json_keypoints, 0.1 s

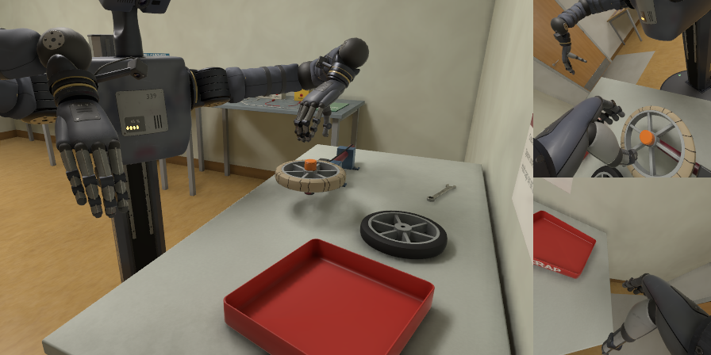R 561 -179 222, 0 0 -100, 100 0 0, 96, tips 15 -12 123, 21 106 124, 4 106 125, -13 107 122, -28 104 102. L 405 347 211, 0 0 -100, 1 100 0, 63, tips 15 -8 124, 21 -86 126, 4 -86 125, -12 -85 122, -28 -89 109. Base. Camera 1120 -264 434, -79 51 -35, 55 84 0
{"right": {"points": [560.6, -179.5, 341.9, 502.6, -179.5, 221.9, 618.6, -179.5, 221.9], "thumb": [15.0, -12.1, 123.1], "index": [21.1, 105.7, 124.2], "middle": [3.9, 106.4, 125.3], "ring": [-12.5, 106.7, 121.6], "little": [-28.2, 104.4, 102.2]}, "left": {"points": [405.3, 347.3, 330.9, 405.8, 388.9, 210.8, 404.8, 305.7, 210.9], "thumb": [15.2, -7.6, 124.4], "index": [21.0, -85.6, 125.7], "middle": [4.1, -86.1, 125.4], "ring": [-12.5, -85.4, 121.6], "little": [-27.9, -88.8, 109.3]}, "base": [0.0, 0.0, 0.000]}

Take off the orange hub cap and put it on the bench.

{"right": {"thumb": [14.9, -12.0, 123.1], "index": [21.1, 105.6, 124.2], "ring": [-12.6, 106.7, 121.6], "little": [-28.2, 104.3, 102.2]}, "left": {"points": [405.3, 347.3, 330.8, 405.8, 383.1, 210.8, 404.9, 311.3, 210.9], "thumb": [15.2, -11.6, 124.4], "index": [21.0, -81.6, 125.7], "middle": [4.1, -81.1, 125.4], "ring": [-12.5, -81.8, 121.6], "little": [-27.5, -84.6, 109.6]}}
